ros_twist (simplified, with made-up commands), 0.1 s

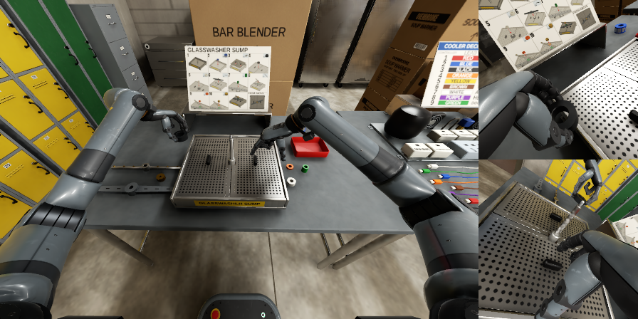R 577 -109 137, -5 5 -100, 31 95 3, 71, tips 17 -13 122, 29 105 123, 6 43 75, -13 40 66. L 673 247 161, -9 -31 -94, -96 29 0, 48, tips 17 -15 123, 26 -79 125, 6 -79 125, -13 -42 56. Base. Head 0 45. Camera 132 0 554, 71 0 -71, 0 -100 0

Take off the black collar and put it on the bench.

right_twist: {linear: {x: 0.035, y: 0.100, z: 0.012}, angular: {x: -0.12, y: -0.20, z: 0.63}}
right_gripper: {position: 0.071}
right_thumb: {thumb_x: 0.000, thumb_y: 0.000, thumb_z: 0.000}
right_index: {index_x: 0.000, index_y: 0.000, index_z: 0.000}
right_middle: {middle_x: 0.000, middle_y: 0.000, middle_z: 0.000}
right_ring: {ring_x: 0.000, ring_y: 0.000, ring_z: 0.000}
left_twist: {linear: {x: 0.071, y: 0.181, z: -0.145}, angular: {x: -0.01, y: -0.08, z: 0.23}}
left_gripper: {position: 0.033}
left_thumb: {thumb_x: 0.000, thumb_y: 0.000, thumb_z: 0.000}
left_index: {index_x: 0.000, index_y: 0.000, index_z: 0.000}
left_middle: {middle_x: 0.000, middle_y: 0.000, middle_z: 0.000}
left_ring: {ring_x: 0.000, ring_y: 0.000, ring_z: 0.000}
cmd_vel: {linear: {x: 0.000, y: 0.000}, angular: {z: 0.00}}
head: {pan: 0.00, tilt: 0.00}
